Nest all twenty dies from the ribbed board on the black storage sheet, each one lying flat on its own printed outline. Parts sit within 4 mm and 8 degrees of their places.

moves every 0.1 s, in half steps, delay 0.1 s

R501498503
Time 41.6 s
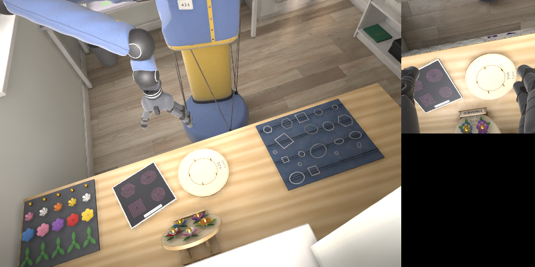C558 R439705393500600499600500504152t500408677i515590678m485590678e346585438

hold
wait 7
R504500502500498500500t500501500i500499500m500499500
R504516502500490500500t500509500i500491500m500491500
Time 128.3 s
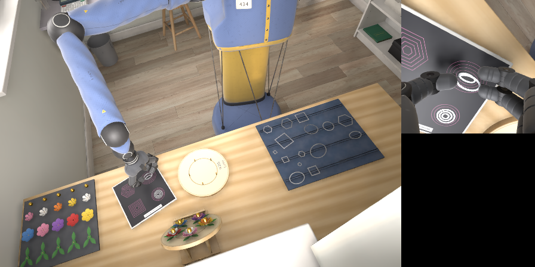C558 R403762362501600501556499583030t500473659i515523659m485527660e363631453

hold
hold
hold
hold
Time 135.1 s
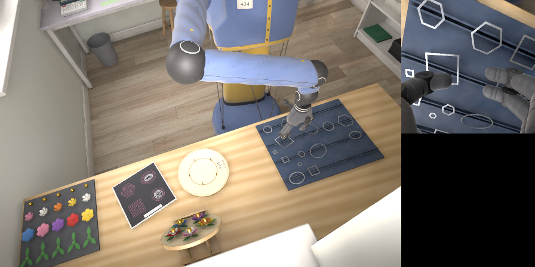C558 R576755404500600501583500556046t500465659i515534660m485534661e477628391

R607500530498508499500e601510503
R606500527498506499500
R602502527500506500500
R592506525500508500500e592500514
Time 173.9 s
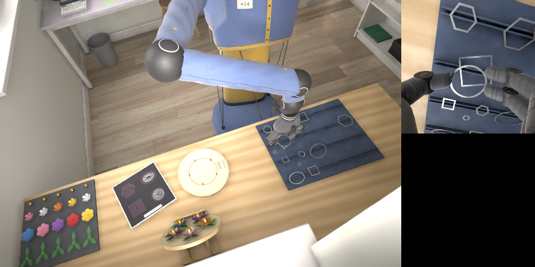C558 R552755392501600500589499545048t500464660i515534662m485536662e450624394

R402496464
R401496463500498500500e405494528
R400496465e415492530
R400494465499498502500e414496532
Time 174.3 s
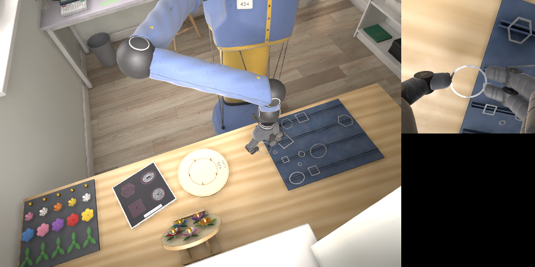C558 R533754385501600501589499546048t500464660i515534662m485536662e435623399

R400494465e415498535
R402496464e418496536
R402496464499498502500e425500537
R402496464e428496538
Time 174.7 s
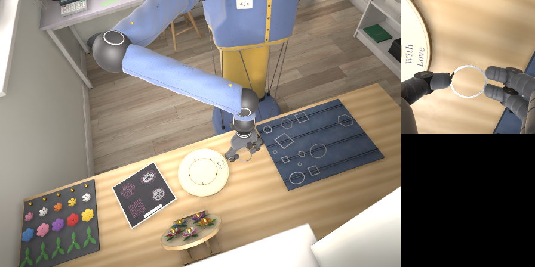C558 R508754376501600500588499547048t500464660i515534662m485536662e413622409

R400496465e433500538
R402496465500498500500e434498541
R400498465
R401498463499498502500
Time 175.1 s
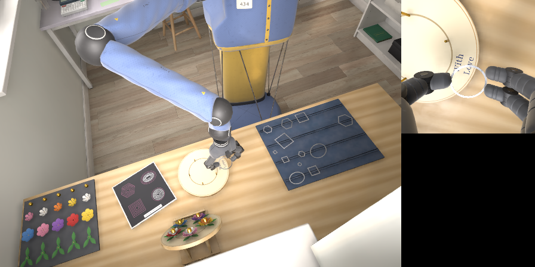C558 R489754369501600501587499548048t500464660i515534662m485536662e402621415

R401496463
R402498465e454502534
R400498465499498502500e459500532
R401496463e463504530
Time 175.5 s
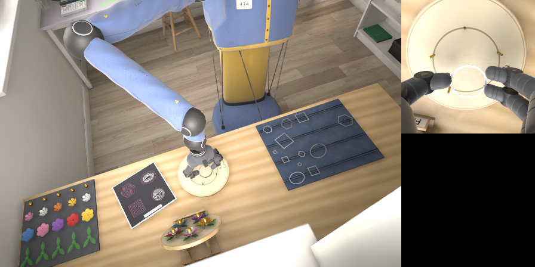C558 R465754360501600501587499550048t500464660i515534662m485536662e389621426

R402496464e466506529
R402496464499498502500e472504525
R398500464
R401504463e468534523
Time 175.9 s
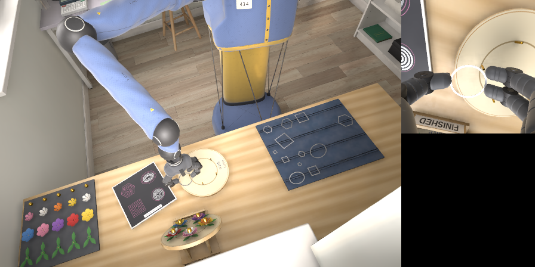C558 R443754352500600501586499551048t500464660i515534662m485536662e382622432

R405512467500498500500
R415518469
R429522473
R449524482
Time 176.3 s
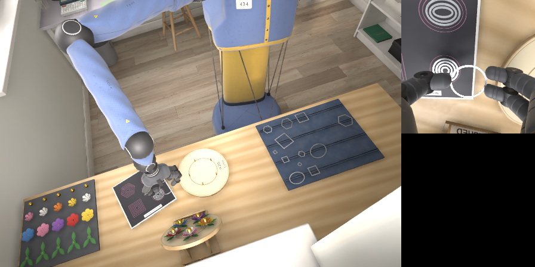C558 R423757345501600501585498552048t500464660i515534662m485536662e378628434

R467524490
R486520496
R498514499
Rm500496498
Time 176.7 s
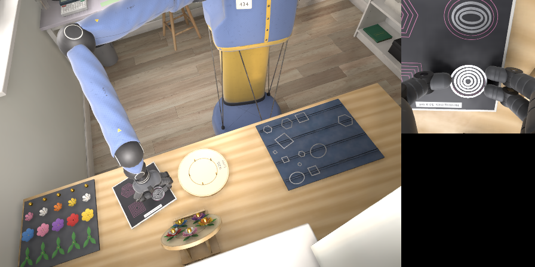C558 R416763343501600501585499552048t500464660i515534662m485536662e378631434

R503498503497498501500
Ri500499499m500498499
hold
hold
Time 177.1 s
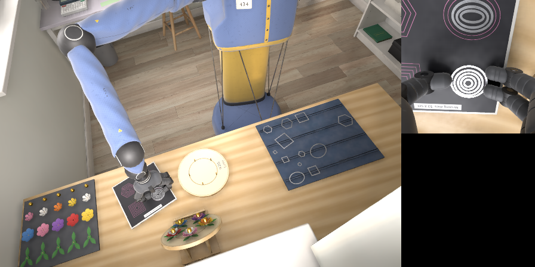C558 R417763343500600500585500553047t500465660i515533661m485535661e377631434

Rt500500501i500501501m500500501
Rt500499500i500503502m500501502
Rt500497502m500502502
R501494503t500498501i500503501
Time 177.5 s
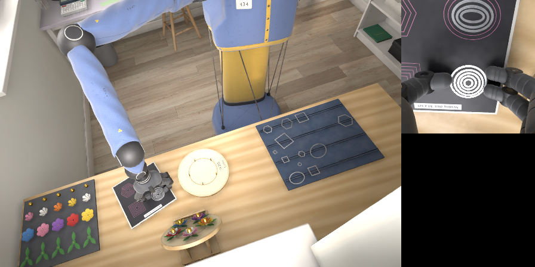C558 R417763343500600500585500553048t500464660i515535663m485535662e377631434

Rm500502501
R502492501t500499500
R502484501
R501484503
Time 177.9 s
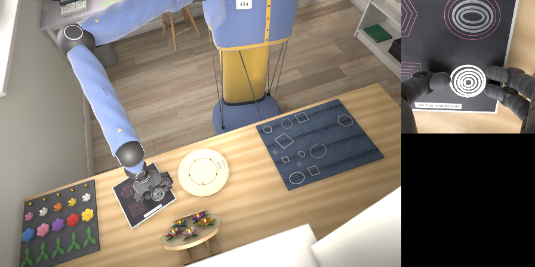C558 R417762343500600500585500553052t500462661i515537663m485537663e377630435

R503488503
hold
R502496501
hold
hold
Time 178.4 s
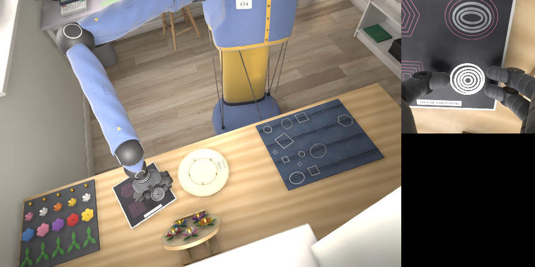C558 R417761343500600500585500553052t500462661i515537663m485537663e377630435

hold
R504494502
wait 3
R504482502t500502499i500499500m500499500
R512470503t500504498i500497499m500497499
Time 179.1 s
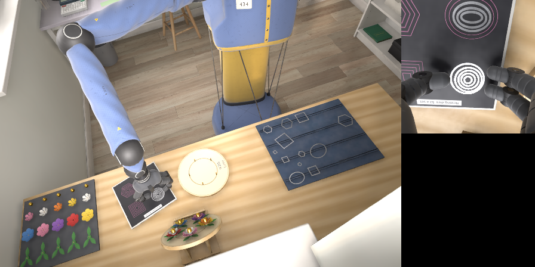C558 R417761343500600500585500553052t500462661i515537663m485537663e377630435

R541464505500502500500t500502499i500499500m500499500e514484489
R572470510t500502499i500498499m500498499e526486476
R596474510502504501500i500499500m500499500e533490469
R607478510503506499500e538498464
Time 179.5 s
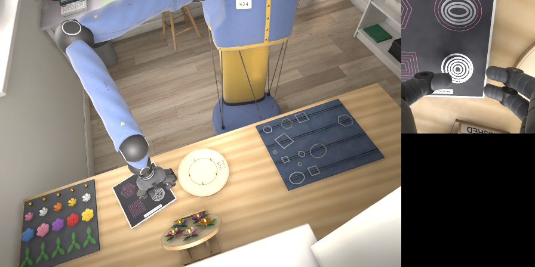C558 R425755343500600500586500552048t500465660i515535663m485535663e379626434

R609484511501506498500t500501500i500499500m500499500e540498463
R611492512501504498500
R612496514501504498500i500499499m500499499
R610498513501506498500t500501499i500498497m500497497
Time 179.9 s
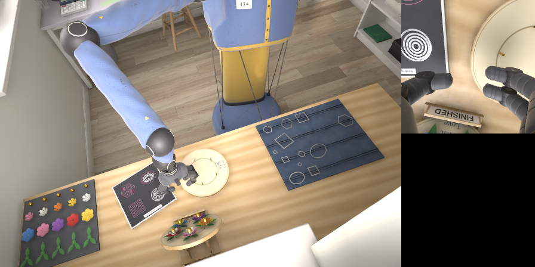C558 R451752345501600501588499548045t500466659i515534662m485534663e389625424

R613498512501506498500t500498499i500500498m500500498e551506459
R613496512501506498500e559504456
R613494512e563504456
R610498513501504498500i500501500e559506460
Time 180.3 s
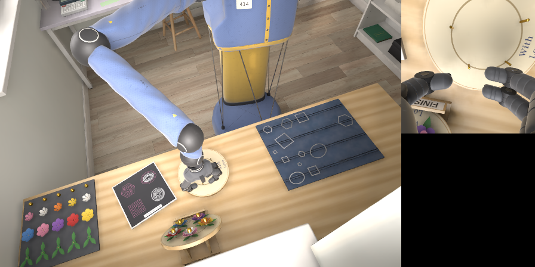C558 R474752348501600501590498544046t500465658i515533660m485533660e401625415

R613498512501506498500
R613498512501506498500
R611498512501506498500
R613500512e571512463
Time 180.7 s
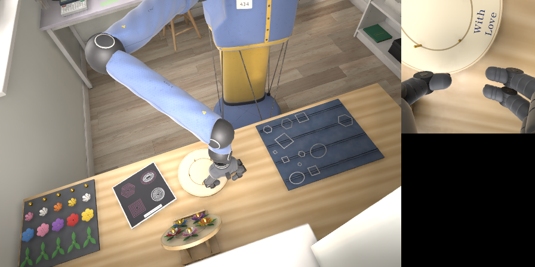C558 R498753350502600502591497541047t500464658i515534660m485534660e416627406

R611500512498504499500e574508465
R613498512498506499500e578508467
R611500512501506498500
R610500513501506498500
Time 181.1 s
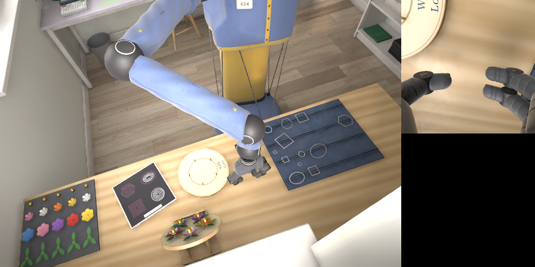C558 R522753352503600501593497537047t500464658i515534660m485534660e433628399

R612502514
R613500512499504497500e585514476
R613500512499506497500e590512479
R608500513498506499500e587518481
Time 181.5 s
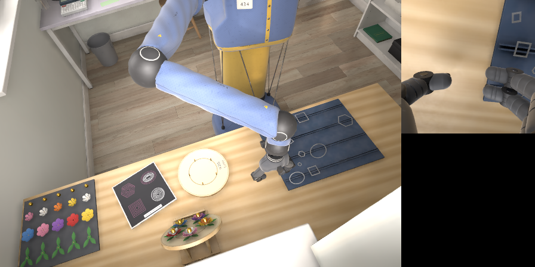C558 R545754354504600502594496533047t500464658i515534660m485534660e451631393

R602504512500506500500e585518485
R595504512501506498500
R579506509499504497500
R562508508
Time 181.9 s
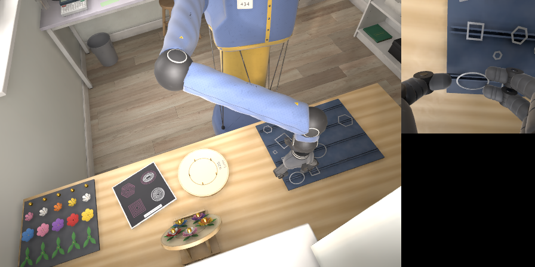C558 R566755356504600502596495529047t500464658i515534660m485534660e468634391

R539510506
R522512505
hold
hold
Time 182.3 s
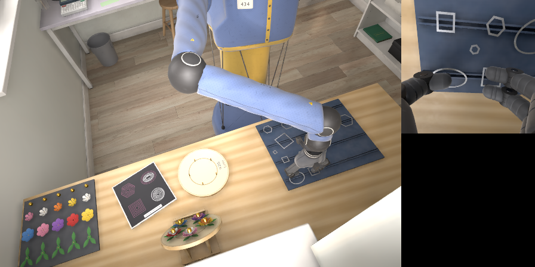C558 R573758356505600502596495529047t500464658i515534660m485534660e472637390

hold
R501498503
hold
hold
hold
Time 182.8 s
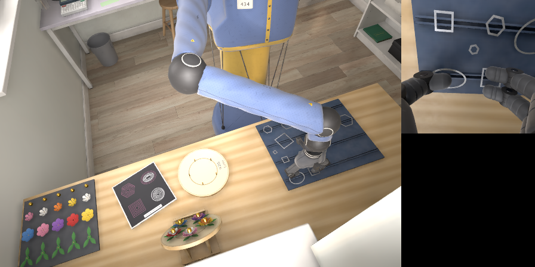C558 R573758356505600502596495529047t500464658i515534660m485534660e472637390

R501500503
hold
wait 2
R501506503
R499516502
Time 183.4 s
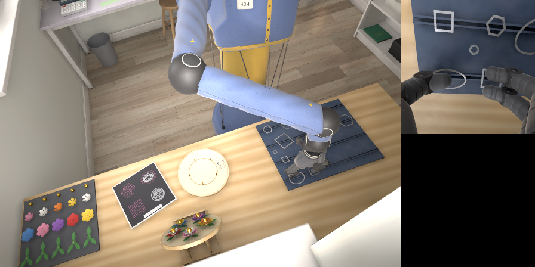C558 R573758356505600502596495529047t500464658i515534660m485534660e472637390

R500518500
R502512501
hold
hold
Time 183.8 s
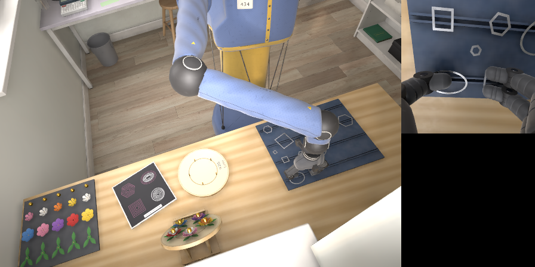C558 R573762356505600502596495529047t500464658i515534660m485534660e472639390

R501498503
hold
hold
R500498504
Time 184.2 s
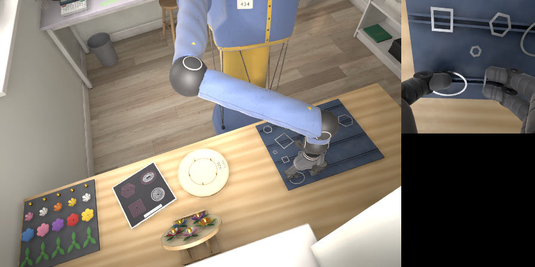C558 R573762356505600502596495529047t500464658i515534660m485534660e472639390

R501498507
R500498511
R497498512
R498498510
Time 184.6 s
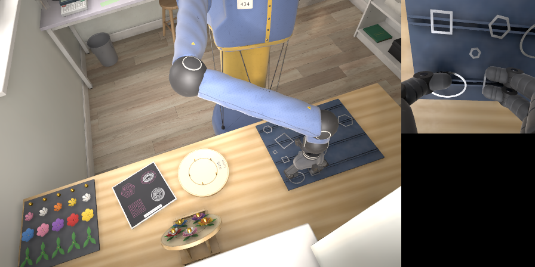C558 R573762358505600502596495529047t500464658i515534660m485534660e471639390

R501498507
R503498503
R503496499e511498500
R503488499e504494500
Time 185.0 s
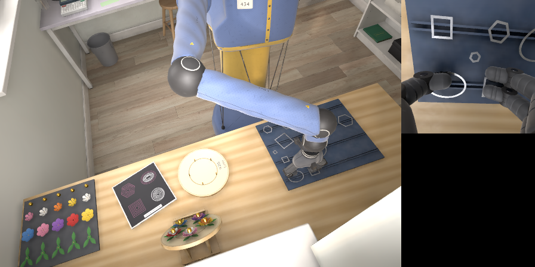C558 R573762358505600502596495529047t500464658i515534660m485534660e472639390

R502480501e502488501
R500484500e500496500
Re504504500
R502496501
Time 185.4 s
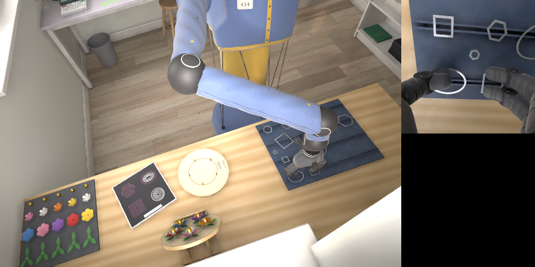C558 R572760358505600502596495529047t500464658i515534660m485534660e471637390

hold
hold
hold
R501492503t500497505i500504504m500504504
R499488502
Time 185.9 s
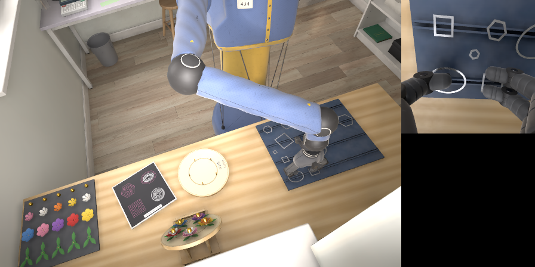C558 R573759358505600502596495529049t500464659i515535661m485535661e471637390

R491486496499494502500i500503504
R480488491498486504500t500499501
R474492489498476505500
R472496490498472505500
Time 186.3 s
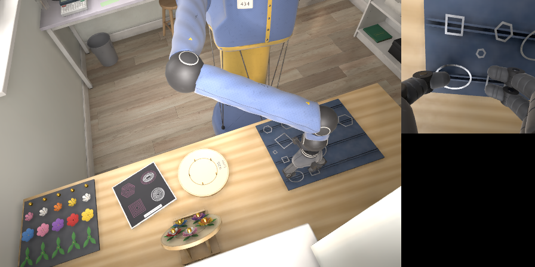C558 R569757356503600501592497538054t500461663i515538665m485538664e470634390

R478498490498474505500
R484498493498480504500
R493502497
R497504501
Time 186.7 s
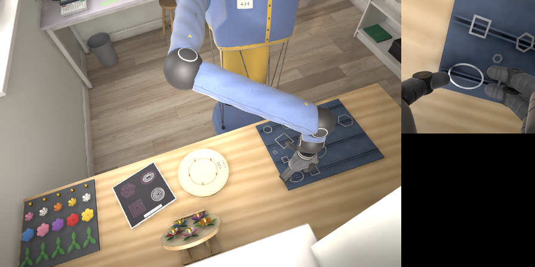C558 R565758354500600500586500551054t500461663i515538665m485538664e470632391

hold
hold
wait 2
R501506503
R501514503
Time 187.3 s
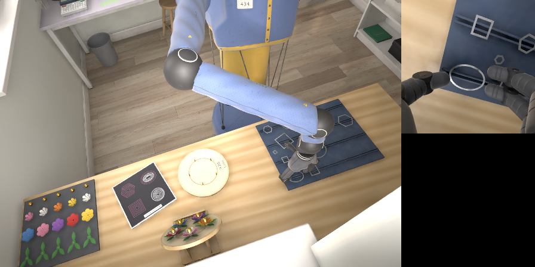C558 R565758354500600500586500551054t500461663i515538665m485538664e470633391

R501516503499502502500
R502510501e509504500
R501504503500502500500
Rm500500501
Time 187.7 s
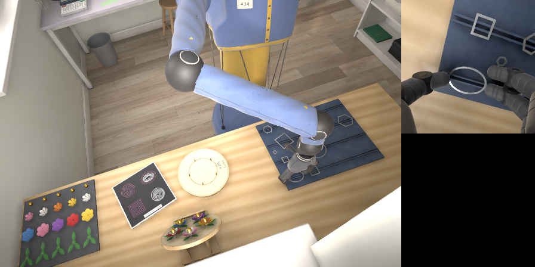C558 R564761354500600500586500550054t500461663i515538665m485537664e471633391

hold
hold
Rt500503497i500498498m500498499
Rt500502500i500498500m500498500
Rt500503500i500498500m500497500
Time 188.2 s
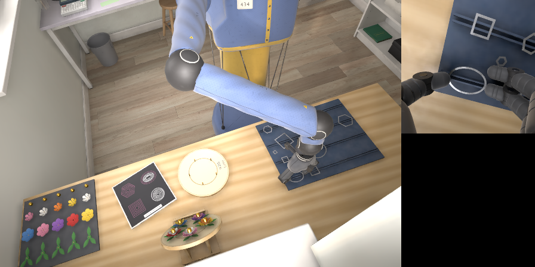C558 R565761354500600500587500550051t500463661i515537664m485537663e471634391

Ri500498500m500498500
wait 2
Rt500502499i500499499m500497499
hold
R501496503
R501484503
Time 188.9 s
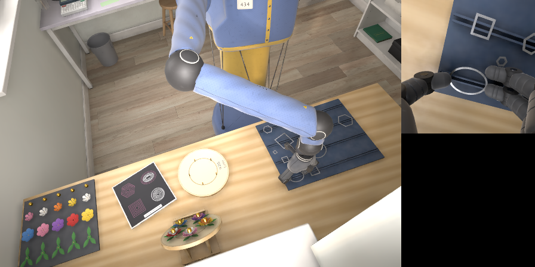C558 R564761354500600500587500550049t500464662i515534663m485537663e470634391

R501480503
R502484501
hold
hold
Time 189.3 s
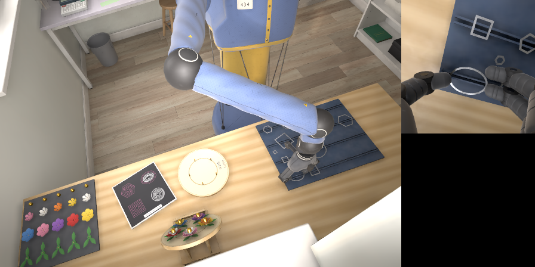C558 R564759354500600500587500550049t500464662i515534663m485537663e470632391

hold
R492490503
R476482505
R447482505500498500500
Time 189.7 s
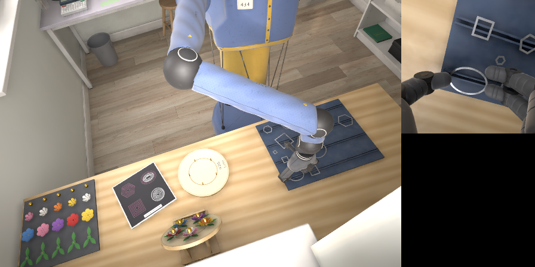C558 R562757354500600500587500550049t500464662i515534663m485537663e468631391

R421486507
R399490506500496500500e411486513
R390490506500494500500e407484518
R388492505502494501500e405486522
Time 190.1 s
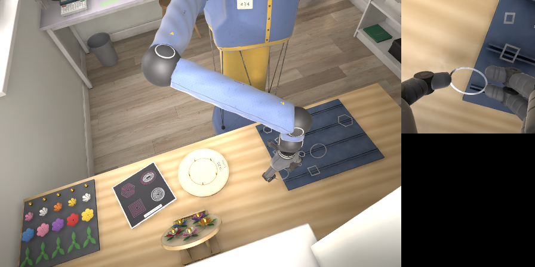C558 R542755355500600500585500553049t500464662i515534663m485537663e449627394

R389494508502494501500
R390492506500492500500
R388494507500492500500
R388494505502494501500e415490535
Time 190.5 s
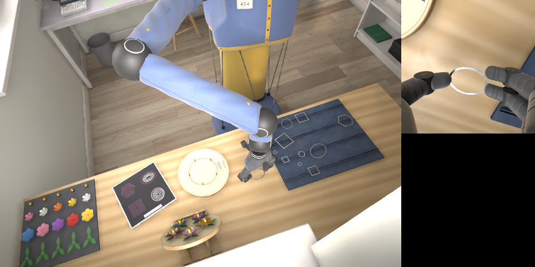C558 R518754357501600500582500557049t500464662i515534663m485537663e428626401

R388494505501494503500
R390492506499494502500
R389494508500494500500
R386496506502494501500e418498547
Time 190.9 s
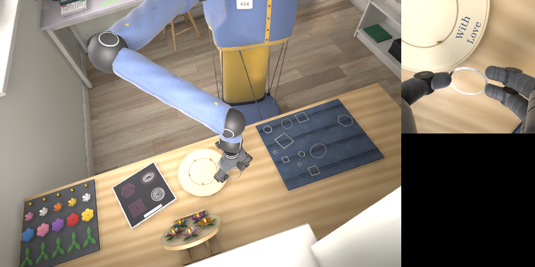C558 R497754358500600499580500560049t500464662i515534663m485537663e414624408

R389498508502494501500e427496547
R390498506499494502500e428498549
R390498506499494502500e426502553
R390496506500494500500e434504552
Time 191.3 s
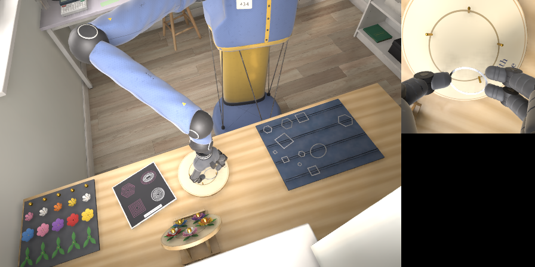C558 R470754359500600500576500565049t500464662i515534663m485537663e393623422

R390496506502494501500e435506552
R390496506501494503500e440506552
R390498506499494502500e443504554
R390498506499494502500e445506555
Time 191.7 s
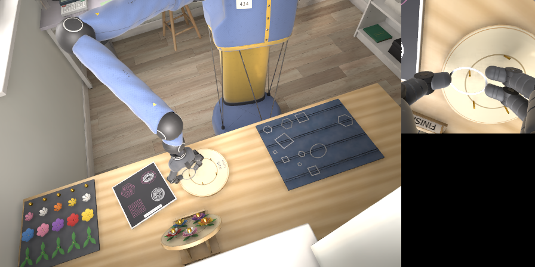C558 R445754360500600500573500568049t500464662i515534663m485537663e379623434

R390498506500494500500e451510551
R389504508500494500500e453510552
R392510507499494502500e454530550
R399512506499494502500e458542545
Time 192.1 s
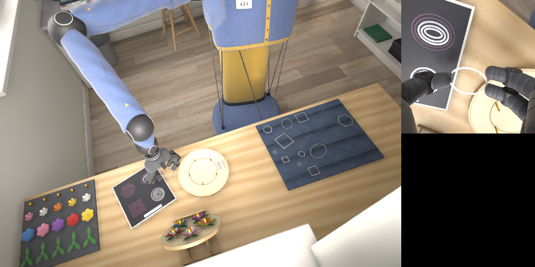C558 R422755362501600500570499571049t500464662i515534663m485537663e368626446

R406514505499494502500
R426518504499496502500
R446522504499496502500
R471522502
